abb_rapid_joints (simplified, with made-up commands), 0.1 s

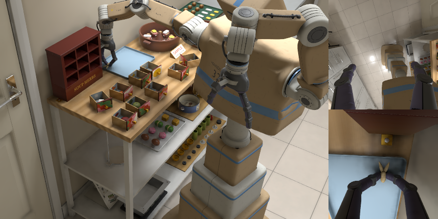R joints -13 96 -35 46 -55 36 131, 112 -773 20, 0 0 -100, 26 -97 0, 8, tips 0 -12 145, 0 12 145. L joints 163 -2 -147 78 -66 81 -123, 364 186 418, 0 0 -100, 0 -100 0, 126, tips 0 75 146, 0 -74 147. Torso joints 547. Base. Camera 1153 721 1158, -55 -56 -62, -73 68 4
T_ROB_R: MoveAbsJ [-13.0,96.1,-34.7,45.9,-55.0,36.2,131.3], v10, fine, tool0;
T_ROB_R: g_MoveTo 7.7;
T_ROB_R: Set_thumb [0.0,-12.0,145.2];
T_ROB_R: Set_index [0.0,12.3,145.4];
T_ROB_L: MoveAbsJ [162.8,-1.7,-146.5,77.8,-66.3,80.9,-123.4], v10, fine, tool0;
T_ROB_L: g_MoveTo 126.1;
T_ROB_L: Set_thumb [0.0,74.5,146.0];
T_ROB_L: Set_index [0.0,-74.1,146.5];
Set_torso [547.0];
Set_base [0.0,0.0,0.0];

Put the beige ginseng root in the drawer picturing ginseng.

T_ROB_R: MoveAbsJ [-6.1,97.3,-38.1,45.7,-59.6,35.2,128.3], v300, fine, tool0;
T_ROB_R: g_MoveTo 0.0;
T_ROB_R: Set_thumb [0.0,-0.1,140.2];
T_ROB_R: Set_index [0.0,-4.1,138.0];
T_ROB_L: MoveAbsJ [162.8,-1.5,-146.5,77.9,-66.3,80.7,-123.5], v10, fine, tool0;
Set_base [0.2,0.0,0.0];
